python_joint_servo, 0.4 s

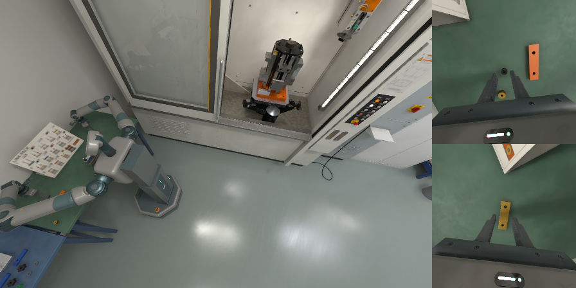R joints 97 46 -107 85 -84 78 -18, 677 -349 46, 0 0 -100, 82 -57 0, 46. L joints 105 43 -121 86 -77 70 -53, 674 337 46, 0 0 -100, -100 1 0, 37. Torso joints 685. Base. Camera -731 395 1460, 5 -52 -85, -98 -18 5
right.servo_j([1.697, 0.801, -1.870, 1.480, -1.463, 1.367, -0.307])
right.gripper.move(0.046)
left.servo_j([1.838, 0.746, -2.115, 1.502, -1.339, 1.226, -0.921])
left.gripper.move(0.037)
torso.move(0.685)
base.move(0.000, 0.000, 0.000)

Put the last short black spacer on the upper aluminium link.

left.servo_j([1.837, 0.744, -2.114, 1.500, -1.339, 1.225, -0.919])
